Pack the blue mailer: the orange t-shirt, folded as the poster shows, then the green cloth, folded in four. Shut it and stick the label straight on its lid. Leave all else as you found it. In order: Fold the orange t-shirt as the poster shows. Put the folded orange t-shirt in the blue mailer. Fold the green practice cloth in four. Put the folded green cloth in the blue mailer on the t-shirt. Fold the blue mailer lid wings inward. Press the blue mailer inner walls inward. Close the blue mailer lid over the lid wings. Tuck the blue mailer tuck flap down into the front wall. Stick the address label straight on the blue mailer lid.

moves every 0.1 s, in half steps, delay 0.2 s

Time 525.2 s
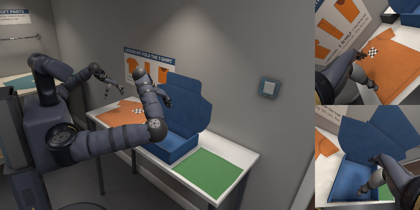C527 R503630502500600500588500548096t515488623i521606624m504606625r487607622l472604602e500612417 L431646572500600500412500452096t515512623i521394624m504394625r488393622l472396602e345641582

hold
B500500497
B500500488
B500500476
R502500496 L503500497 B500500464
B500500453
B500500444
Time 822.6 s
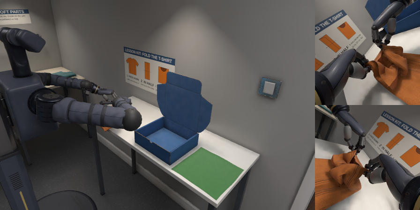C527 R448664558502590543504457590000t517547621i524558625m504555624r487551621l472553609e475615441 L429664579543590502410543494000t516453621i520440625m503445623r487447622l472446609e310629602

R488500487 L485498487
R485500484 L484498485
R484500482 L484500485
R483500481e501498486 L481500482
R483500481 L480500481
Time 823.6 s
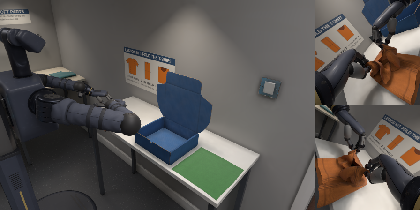C527 R439664548502590543504457590000t517547621i524558625m504555624r487551621l472553609e474617435 L419664571543590502410543495000t516453621i520440625m503445623r487447622l472446609e303631601

R478510479503500500500 L479510476
R480512478 L478514479
R481516479 L480516481500500497500
R481518482503500500500 L481516482
R484516485 L484518485500500497500
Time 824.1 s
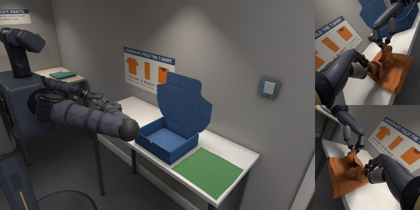C527 R433667542502590544505456590000t517547621i524558625m504555624r487551621l472553609e472622430 L414667565545589503411545495000t516453621i520440625m503445623r487447622l472446609e298634599

R488516487503500500500 L488518487
R489518488504500499500 L489518488500500497500
R491518490504500499500 L489516491499500496500
R493516493503500500500 L492516494499500496500
R495514494503500500500 L494514497500500497500
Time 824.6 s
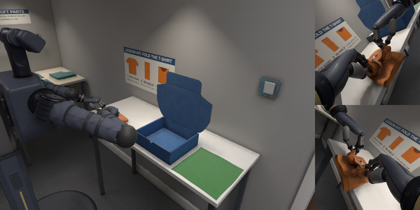C527 R430672539502588547504453588000t517547621i524558625m504555624r487551621l472553609e470627427 L410671561548588502412548495000t516453621i520440625m503445623r487447622l472446609e294639596

R497508497503500500500 L497508497
hold
hold
hold
R495502494496500501500e504490504 L495504494500500503500
R488504489492500500500 L489506488501500507500
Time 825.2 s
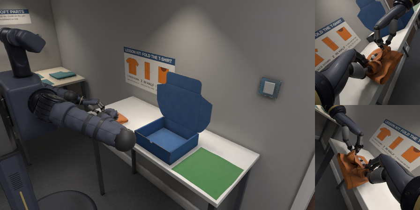C527 R429673538502587549505451587000t517547621i524558625m504555624r487551621l472553609e469629426 L409673560549587502413549495000t516453621i520440625m503445623r487447622l472446609e293640595

R488504489492500500500 L489504488500500508500
R490502492492500500500i496481492 L492502491500500508500t503478488
R495502494492502500500t501516492i496485494m500494497r500501500l500501500 L496500496500498508500t502484493i500516495m501504499r500499500l500499500
R497502497493502501500t499500500i497494498m500500499r500506500l500506500 L499500499500496508500t501500500i501507498m501499501r500495500l500495500
R500500500493504501500t499489503i498500500m500504501r500508500l499508500 L499500499500496508500t499511503i501501499m501496501r500493500l500494500
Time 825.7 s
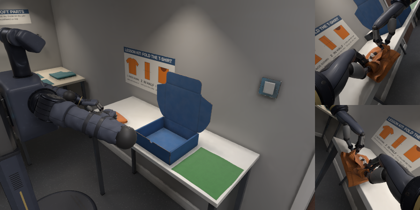C527 R426674536502590543505457590000t516547621i523558625m504555624r487551621l472553609e471627428 L407674558543590502410543495000t516453621i520440625m503445623r487447622l472446609e294640596

R500500500493504501500t500486504i499502500m500505501r500508500l500505499 L499500499500498508500t498514503i500499499m500494501r500493500l500494500
R499500499490504501500t500484503i500504500m500506501r500506500l500506500 L500500500498498507500t498515503i500497500m500493501r500495500l500494500
R499500499490504501500t500492501m500504500 L499500499500496508500i500496501r500496500l500495500
R499500499490504501500t500495500i500504500m500504500r500504500l500506500 L499500499501496510500t500505500i500496500m500496500r500496500l500495500e518492508
R499500499490504501500 L499500499498496510500i500497500m500497500r500496500l500496500
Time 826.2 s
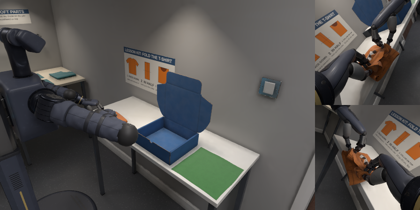C527 R426675535503594535508465593014t515532625i521561625m504561626r487561621l472562609e472626432 L406675558536593503407536491015t514468625i521439625m504439625r487439622l472437609e298639597

R497500497490502501500t500497500i500504500m500504500r500505500l500505500 L497500497498496510500t501502500i500496500m500497500r500496500l500496500
R496502496490502501500 L494502497499496511500t501503500i500496500m500497500r500496500l500497500
R496502493490502501500t500497500i500503500m500503500l500503500 L493502495499498511500
R495502491490500501500i500502500m500502500r500502500l500502500 L492502494498500510500t500502500i500498500m500498500r500498500l500498500
R491502490490500501500t500498500 L489504491498500510500
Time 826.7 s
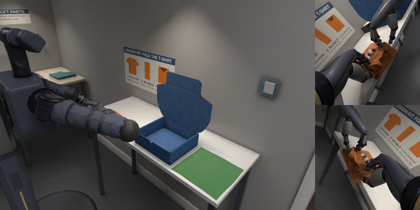C527 R426675534503596526511474596023t515528625i521566625m504566625r487567621l472569609e473624435 L405675557526597503404526487024t515473624i521434625m504434625r487433622l472431609e302637599

R488504487489500502500t500498500i500502500m500502500r500502500l500502500 L486504488499500511500t500502500i500498500m500498500r500499500l500498500
R487504485487500501500 L485504487499500511500i500499500
R487504485490500501500t500498500r500502500 L485504487498500510500i500498500m500498500r500498500l500498500
R488504484490500501500i500501500 L484504488498500510500i500499500m500499500
R488504484490500501500m500501500l500501500e502492511 L484504488500500508500t500501500
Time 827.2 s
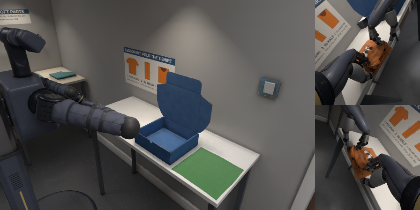C527 R423676530502599516512484598029t515525625i521569626m504569625r487569621l472571609e473622438 L401676554516599502402516487029t515475624i521431625m504431625r487431622l472429609e305637599

R487504485490500501500e502492514 L485506487500500508500
R487506485490500501500e501498513 L485506487498500510500
R487506485491500502500e500500508 L485504487498500510500
R488504487493500501500t500499500i500501500r500501500l500501500e501496510 L488504487500500508500t500501500i500499500m500499500r500499500l500499500
R489500488493500501500e501494510 L489500491500502508500
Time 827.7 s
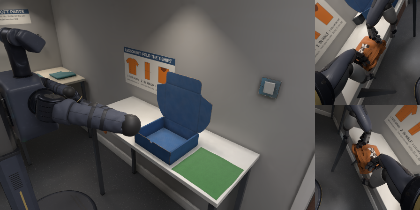C527 R419678525501600507512493599031t515524625i521570626m504570626r487570621l472572609e474621441 L396678551508600501401508487031t515476624i521430625m504430625r487430622l472428609e306637599

R493496490493498501500t500498500i500502500m500501500r500502500l500502500e501494504 L489496494500502508500t500502500i500498500m500498500r500498500l500498500
R495488491494496500500 L490488495500502506500
R496480490494496500500t500498500i500502500m500502500 L492480497498504504500t500502500m500498500l500498500
R499474493i500501500 L492474500500504503500m500499500
R502472493497498500500t501498500i500501500m500502500r500501500l500502500 L493472501500504503500i500499500m500499500r500499500
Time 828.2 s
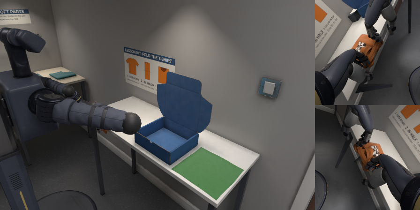C527 R417676522500600501510499599034t514522625i521571626m504571626r487572621l472574609e474619442 L393676548501600500401501489035t515478624i521428625m504428625r487428622l472426609e308635600

R507472493497496500500 L494472508t500501500
R514474495499496501500i500501500r500502500 L495474515500502500500t500502500i500498500m500499500r500498500l500499500
R521474497t500499500 L496476520500504500500
R527474497500498500500t500499500i500502500m500501500l501501500 L497474527m500498500l500498500
R534474499500496500500i500501500 L498472534500502500500m500499500
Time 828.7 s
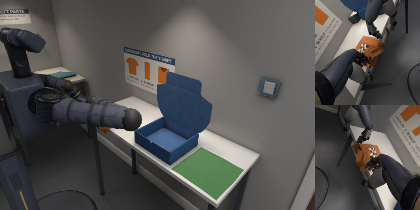C527 R419669520499600499507501600038t515521624i521573626m504573626r487574621l472576609e475613438 L391669551500600500400500492038t515479624i521427625m504427625r487426622l472425609e306630602

R535474500 L500474535500502500500
R521484500500498500500 L500484521e486476505
Le497486503
R503500500
hold
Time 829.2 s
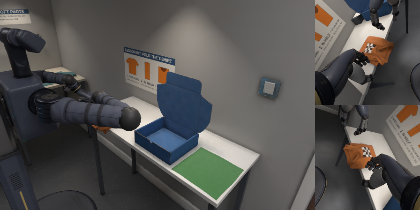C527 R426663520500600499505501600039t515520624i521574626m504574626r487574621l473577609e474609432 L391663558500600500400500494040t515480624i521426625m504426625r487425622l472423609e301624603

hold
R499500499
hold
Rt504501500i500504500m500501500
Rt528514498i501523499m500512502r500505501l499501500
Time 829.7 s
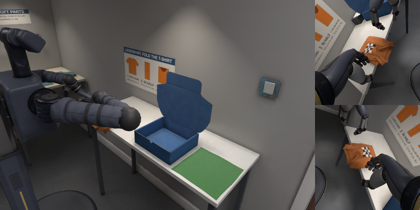C527 R426663520500600499505501600039t515520624i521574626m504574626r487574621l473577609e474609431 L391663558499600500400499494040t515480624i521426625m504426625r487425622l472423609e301624603

Rt548536486i503543491m500532502r499521501l497509499 L499500501
Rt548556469i505559475m500564487r498542496l493522494
Rt522564457m501563477r496555483l490536484
Rt496553460i502522484m501538481r497543481l491535480
Rt485532476i501508492m501513490r498523485l495520486
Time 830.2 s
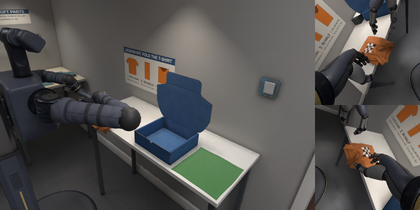C527 R426663520500600499505501600047t572572597i526634607m504635618r485616618l466598604e474609431 L391663558500600500400500494040t515480624i521426625m504426625r487425622l472423609e301624603

Rt488513491i501505494m500507493r499510491l498508493
Rt492504500r499508492l499503496
R500500506503500500500t496501501m500505495l499504495 L497506503500502500500t500501500i500499500r500499499
R499502514 L492516510
R499506520504498499500 L487526515500502497500m500499500r500499500l501499500
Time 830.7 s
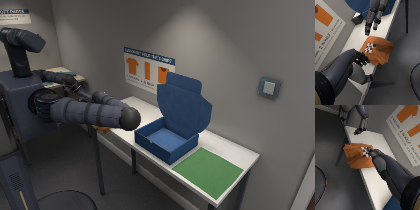C527 R426663520500600500505500600029t556604574i527643597m504653603r482644598l460621587e474609432 L391664558500600500400500494040t515480624i521426625m504426625r487425622l472423609e300624603

R500506524507498499500 L484530518500502494500
R497508527508498500500 L482532519500502494500t500501500i500499500m500498500r500499500l500499500
R500508530510498499500e501508518 L482532519500502494500m500499500
R498512531511498501500e501512516 L482532516499502493500t501502500i500498500m500499500r500499500l500499500
R498514534511498501500e501518516 L484528512500504492500m500499500r500499500
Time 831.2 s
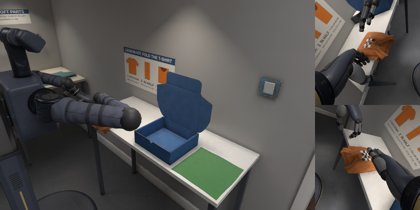C527 R426665528500600506503494600029t555604575i527643596m504653602r482645597l460623585e475611436 L387672563504600500400504496042t514481624i521425625m504424626r487424621l472422610e289625600

R498514534511498501500e499520517 L487524509501502486500t500502500i500498500m500498500r500498500l500498500
R498516534513498499500e499522514 L487522506499500482500
R498518534513496499500 L484522503500502479500t500502500i500498500m500498500r500498500l500498500
R498520534513496499500 L484520501501502477500t500502500l500498500
R498522534513498499500 L484518501501500477500t500503500i500498500m500498500r500498500l500498500
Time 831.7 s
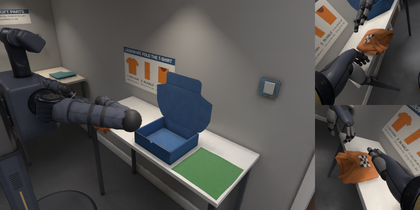C527 R426670538500599517501483599029t555604575i527643596m504653602r482645597l460623585e474617441 L383679565518598500402518498047t515484624i521422625m504422626r487422621l472420610e277624595

R500522533513498499500 L487514498500500476500
R498522531514498501500 L489510497500502476500t500503500i499498500m500498500r500497500l500498500
R497524530514498501500 L490508495500502479500
R497526527513498499500 L493506495500500479500t500502500i500498500m500498500r500498500l500497500
R499528525513498499500 L495504494501500477500i500498500
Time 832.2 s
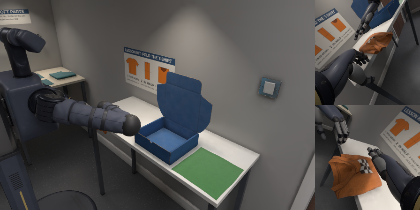C527 R425676547499596529498471596029t555604575i527643596m504653602r482645597l460623585e473626444 L381682565539592500408539499053t515487624i521420625m504420626r487419621l472417610e267623589

R499530525511498501500 L498504491501500477500t500502500i500498500m500498500r500498500l500498500
R497530524511498501500 L501502489500500479500i500498500
R498530521511498501500 L501502489499500482500t500502500i500498500m500498500r500498500l500499500
R498530518511498501500 L502502487499500482500
R499528517510498499500 L503502489499500482500t500502500i500498500m500498500r500498500l501499500e479546457
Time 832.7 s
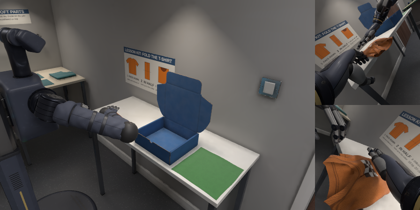C527 R425684554498592539496461592029t555604575i527643596m504653602r482645597l460623585e469636446 L381682562557582500418557499058t515490624i521417625m504417626r487416621l472414610e261630582

R499524514508500500500 L502502490501500483500i500499500e480548451
R498522513508500500500 L505500487501500486500i500499500l500499500e479558435
R497520511507498499500 L506502489501500489500
R498514507 L500504497
R500508503501500501500 L497504500500498497500
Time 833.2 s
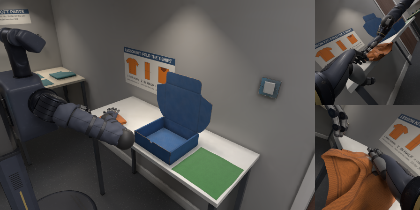C527 R424690559498589546495454589029t555604575i527643596m504653602r482645597l460623585e465644446 L382682559568573500427568500061t515491624i521415625m504415626r487414621l472412609e255645565

L500500500
L500500500500500500500
hold
hold
hold
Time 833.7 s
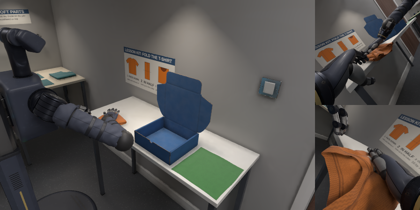C527 R424692559497588547495453588029t555604575i527643596m504653602r482645597l460623585e465645446 L382683559569573500427569499061t515491624i521415625m504415626r487414621l472412610e254649559

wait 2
R500508500
R500520500
R500528500
R500530500
R500524500
R499520499
